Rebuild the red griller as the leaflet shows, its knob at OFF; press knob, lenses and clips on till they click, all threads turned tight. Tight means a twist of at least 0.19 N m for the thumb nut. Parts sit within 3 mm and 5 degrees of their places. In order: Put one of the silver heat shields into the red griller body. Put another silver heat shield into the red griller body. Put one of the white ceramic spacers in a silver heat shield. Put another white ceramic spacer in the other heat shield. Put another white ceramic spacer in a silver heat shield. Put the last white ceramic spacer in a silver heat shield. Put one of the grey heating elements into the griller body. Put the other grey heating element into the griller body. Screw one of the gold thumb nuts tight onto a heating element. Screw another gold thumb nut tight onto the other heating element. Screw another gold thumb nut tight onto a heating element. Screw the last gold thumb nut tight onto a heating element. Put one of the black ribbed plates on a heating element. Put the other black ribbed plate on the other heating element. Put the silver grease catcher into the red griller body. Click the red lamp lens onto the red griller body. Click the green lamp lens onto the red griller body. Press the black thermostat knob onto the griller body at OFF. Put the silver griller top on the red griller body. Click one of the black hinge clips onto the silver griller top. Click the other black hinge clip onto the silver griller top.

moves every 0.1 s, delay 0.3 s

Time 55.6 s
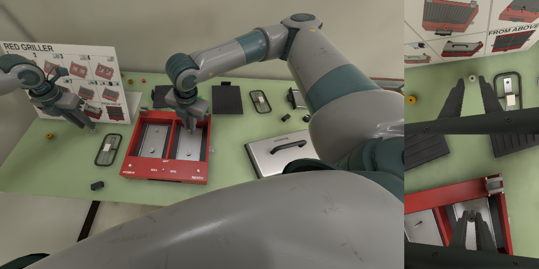C561 R490633325500600500590500457016e568563357 L385636330500600500600500492033e345546257

R501500499
R501502499
R501503498
R501504498
R501505498
R501506499
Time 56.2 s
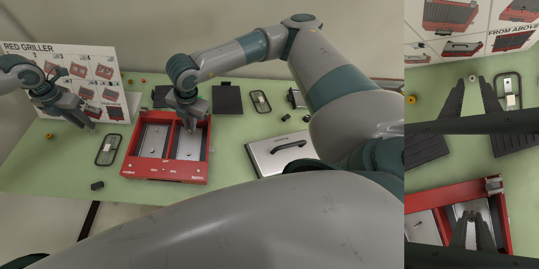C561 R490634325500600500590500457016e568563357 L385636330500600500600500492033e345546257

R501506499
R501505500
R501505500
R501505499
